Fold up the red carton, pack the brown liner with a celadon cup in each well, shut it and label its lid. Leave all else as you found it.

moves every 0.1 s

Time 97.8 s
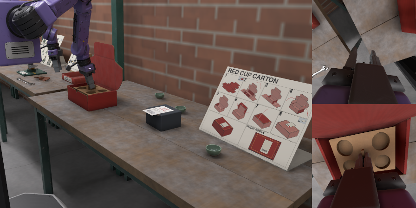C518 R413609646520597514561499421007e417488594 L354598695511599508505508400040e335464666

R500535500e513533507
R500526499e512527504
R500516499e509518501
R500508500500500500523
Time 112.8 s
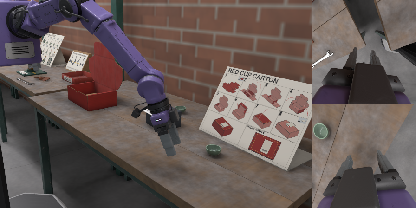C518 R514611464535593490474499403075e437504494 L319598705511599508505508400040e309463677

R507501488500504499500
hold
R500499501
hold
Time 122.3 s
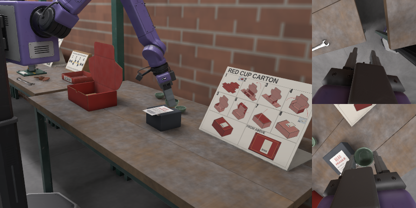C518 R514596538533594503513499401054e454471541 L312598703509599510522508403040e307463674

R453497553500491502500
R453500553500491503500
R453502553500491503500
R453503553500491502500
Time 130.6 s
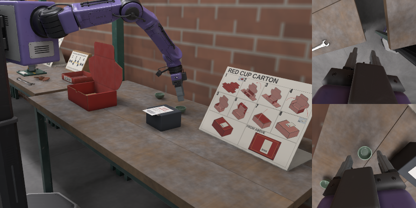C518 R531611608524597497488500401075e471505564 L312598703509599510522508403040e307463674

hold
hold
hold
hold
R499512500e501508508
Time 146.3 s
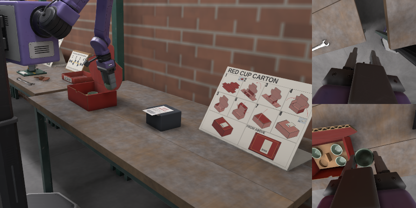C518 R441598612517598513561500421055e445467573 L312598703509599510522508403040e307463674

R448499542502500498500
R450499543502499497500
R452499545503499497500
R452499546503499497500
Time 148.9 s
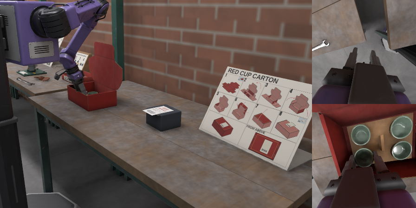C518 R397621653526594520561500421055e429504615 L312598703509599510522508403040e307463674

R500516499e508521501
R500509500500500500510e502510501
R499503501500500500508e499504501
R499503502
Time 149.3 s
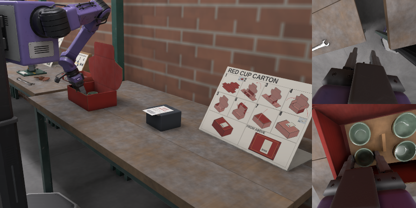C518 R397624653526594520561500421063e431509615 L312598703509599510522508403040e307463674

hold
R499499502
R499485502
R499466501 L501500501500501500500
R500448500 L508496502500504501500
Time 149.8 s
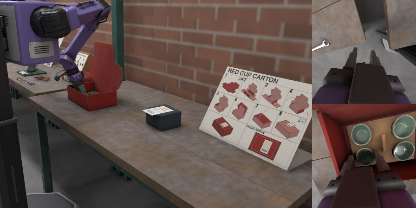C518 R397620654526594520561500421063e432506614 L312598704509599510522508403040e307463674

R502440497500499500500 L516492502500508501500
R510445490500493501500 L525489504499512502500e539495490
R520456481501486503478 L530488504499514502500e544496487
R530472471503477505500 L533487505499516502500e550498483
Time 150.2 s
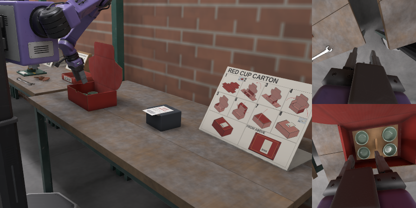C518 R400601651523595522567501425051e438491606 L319595705509599508510507401040e318462671

R537485464505471507500 L534486505499517502500e546499480
R540493458507468507500 L534485505499517502500e543501479
R539495456508467506500 L534485505499517502500e541503478
R538496456507467503500 L534486505499517502500e536504478
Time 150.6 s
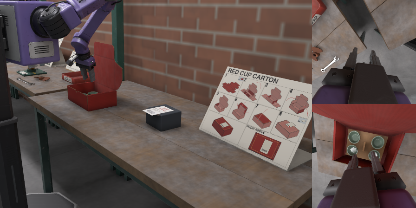C518 R413597638506593535588512454041e455484583 L331590707507600505489506401040e334462664

R538496456504467500500 L533486506499517502500e530504480
R540497455501467497500 L533487506499517502500e523504482
R541498454497467494500 L532486507499516502500e519503484
R543498453494467492500 L532487506498516502500e516503486
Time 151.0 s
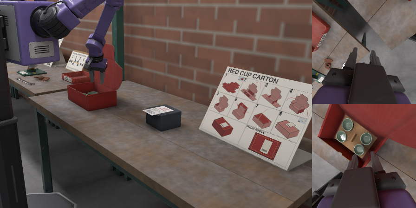C518 R426596622492592538599512493041e458476562 L342585708505600503469504405040e343463657

R546498453492467490500 L532486506499516502500e514503487
R549496456490468488500 L532487506499517502500e512504489
R551494459488468488500 L532487506499516502500e511504491
R554491465486467488500 L530487506499515502500e509504493
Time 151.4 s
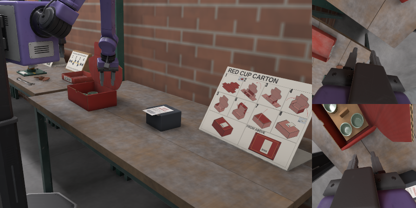C518 R441595606490596525595501532041e441462568 L353581710503600501451502413040e348464653

R556488471485467489500 L527488505499513502500e508504495
R554486479486469490500 L523490505499512502500
R550485486487472492500 L520492504499510501500
R542487492489478494500 L517493503499509501500e501501501
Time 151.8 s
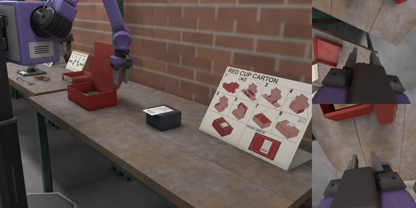C518 R459590598495600507577499564041e429460580 L362577712500600499439499421040e351466651

R533489496492483495500 L514494502499507500500e498500503
R519493499495490497500 Le497499503
L504498501500502500500
R502499500
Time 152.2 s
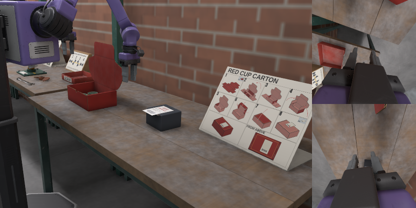C518 R468588597498600499566502575041e426461584 L366575713499600498434498425040e350466652

hold
hold
hold
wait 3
L499500500
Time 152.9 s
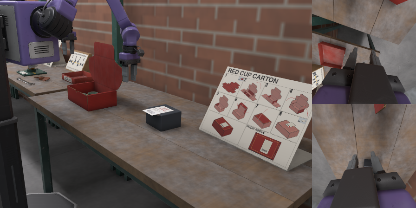C518 R468588597499600499566502575041e426461585 L366575713499600499434499425040e350466652

hold
L499500500
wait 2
B496500497
B485500489
B470501478
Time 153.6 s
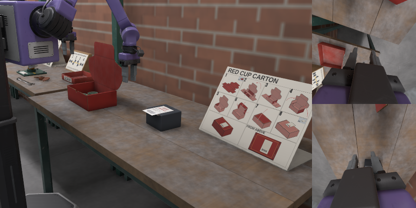C518 R467588595498600498566502575041e425461582 L366576712499600498433498426040e349466650

B455501467
R497498494 L498496494 B445502461
B440502458
B442502458
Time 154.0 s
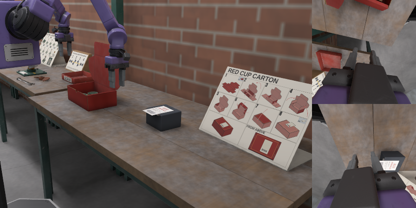C518 R454588566498600499574502568041e411461559 L365575693499600499426499433040e343466634

B449502464
B462501472
L501502503 B478500485
R502501504 L501502503
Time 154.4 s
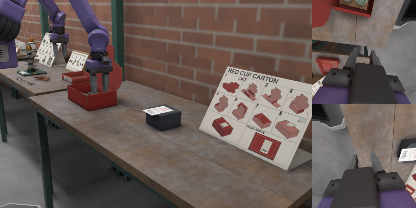C518 R441587544499600500579501561041e399461541 L363575678499600499421499439040e337466622

hold
hold
hold
hold
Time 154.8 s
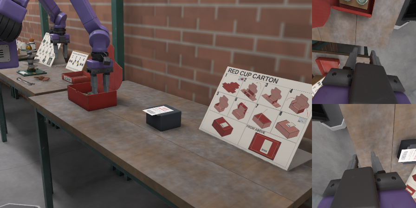C518 R442588546498600499579502561041e399461542 L364576680499600499421498439040e337466622

hold
hold
hold
hold
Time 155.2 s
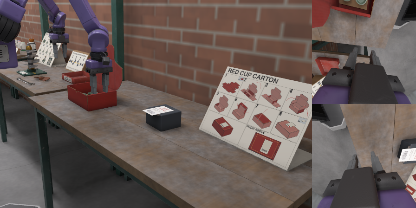C518 R442588545498600499579502561041e399461542 L364575679499600499421499439040e337466622

hold
hold
R501497508 L500498498496496489500
R503494519 L502497498493492479500e469484523
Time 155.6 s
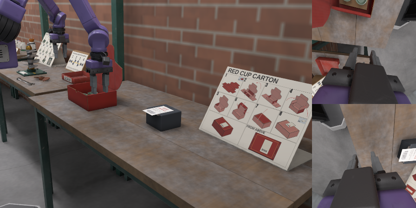C518 R442588546498600499579502561041e398461542 L364575679501600498421500439040e336465623

R504490530 L503495499491488469500e458480531
R503487535 L504493502492486466500e449483535
R504486537 L506491503495484466500e436485542
R506487536 L508491504497482468500e423492548
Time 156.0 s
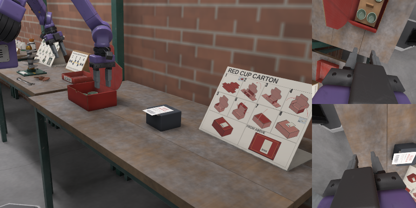C518 R443584557498600499579502561041e394462547 L365573679539592492436521426040e319459635

R506488536 L507493505499481472500e420501548
R506488537e497503506 L504496508500481477500e418513547
R506488538e501502502 L501501509501481485500e423523543
R506487538e504501499 L499506508501482492500e431530538
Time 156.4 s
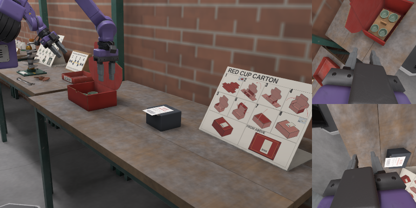C518 R445580570498600499579502561041e393463550 L367571682565576504462536415040e292461651

R506487537e505503500 L497511505500485499500e468519521
R507487536e507503500 L495514504499488505500e500506507
R507488536e506505503 L495515505498492510500
R508488536e504506507 L496515507498495514500
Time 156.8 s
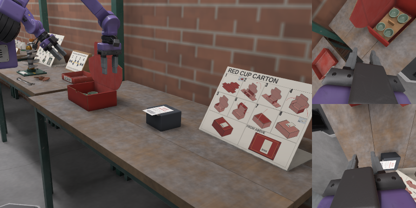C518 R447575582498600499579502561041e394465551 L366576683561578513475535410040e285467657

R506488537e506507506 L497512511497499516500
R504487539e507508506 L496508515497502518500
R504487538e507509507 L499503518497506519500
R506488537e505511510 L505498518498508519500
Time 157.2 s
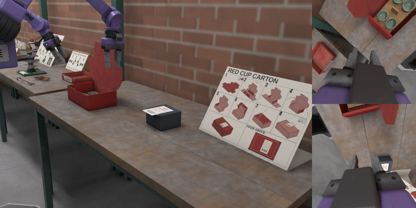C518 R449571594499600499579502561041e397468553 L365579687547588511470527409040e276479667

R508488535e509512507 L513492520499511519500
R508488536e511513507 L519487521499512518500
R506488537e510515508 L526483520499514517500
R505489537 L533481516500515516500
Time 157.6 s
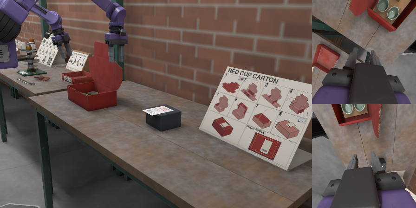C518 R452566608498600499579502561041e400472556 L370575695525597504451516414040e286483670

R503494535 L542480509500516515500
R504497531501500499500e509518511 L548480502501517513500
R503502526e511518508 L553482494500517512500
R503503522 L554486487500517510500
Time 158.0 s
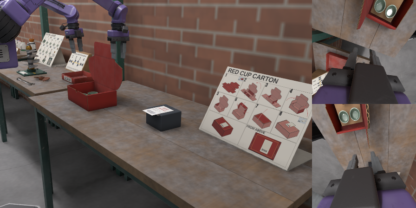C518 R453565619499600499579502561041e403479560 L386569697509600500433506426040e308484669

R502504517 L552490481500516508500
R501503514 L546493478500514506500
R500502508 L531496483500509504500
hold
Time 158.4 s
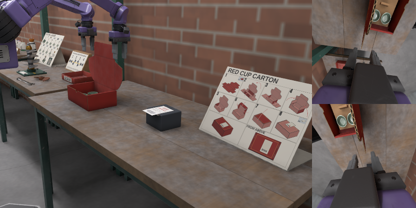C518 R454566624499600499579501561041e405483563 L402566690499600499421499438040e326489663

L504500497500501500500
L499500500
hold
hold
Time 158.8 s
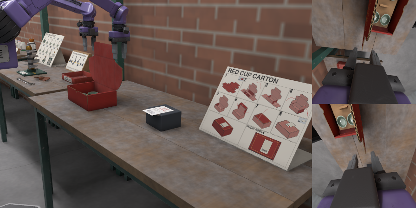C518 R453566625499600499579501561041e405483563 L403566690499600499421499439040e327489663

hold
hold
hold
hold
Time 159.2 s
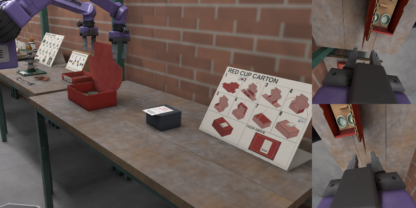C518 R453566624499600500579501561041e405483563 L403566690499600499421499439040e327489663

R499517502499501501500 L500517502499500501500
R499534503499502501500 L500534504
R499546503 L500546504
R501542502 L500542503
